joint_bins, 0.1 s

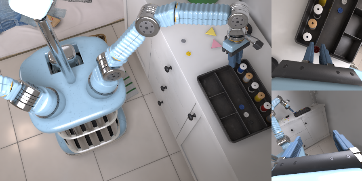R joints -34 -15 -58 97 46 91 90, 384 -313 127, 34 91 -23, 92 -37 -12, 94. L joints 87 6 36 57 -1 86 137, 324 655 76, 36 8 -93, 22 -98 0, 20. Torso joints 252. Camera 690 81 1084, -36 14 -92, 37 93 0

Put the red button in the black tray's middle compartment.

128 128 128 128 128 128 128 255 115 137 137 120 112 130 141 0 128
